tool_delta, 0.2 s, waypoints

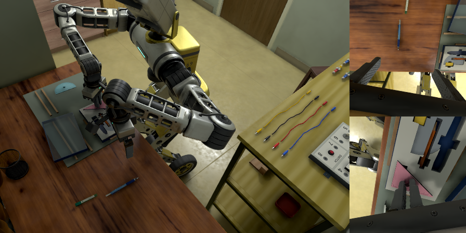R -265 868 761, 0 100 0, -35 0 -94, 9. L -104 682 450, 0 100 0, -47 0 88, 110. Base. Camera 1586, 7 77 63, 100 -9 0

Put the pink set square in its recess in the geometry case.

R500500504500500500497 B500500500
